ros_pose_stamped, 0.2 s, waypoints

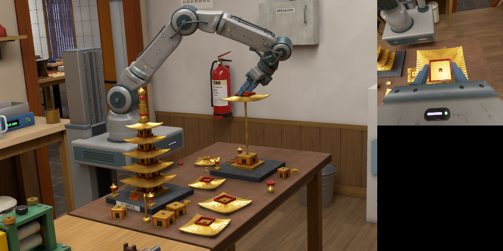R 449 240 316, -70 2 -71, 3 100 0, 57. Base. Camera 1372 -1443 631, -56 80 -22, 82 57 -6
pose: {position: {x: 0.4495, y: 0.2401, z: 0.3160}, orientation: {x: -0.015, y: -0.925, z: -0.005, w: 0.379}}
gripper: {position: 0.0567}
base: {forward: 0.0000, left: 0.0000, turn_left: 0.000}

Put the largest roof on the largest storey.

pose: {position: {x: 0.4500, y: 0.2402, z: 0.2773}, orientation: {x: -0.015, y: -0.925, z: -0.005, w: 0.379}}
gripper: {position: 0.0467}
base: {forward: 0.0001, left: 0.0000, turn_left: 0.000}
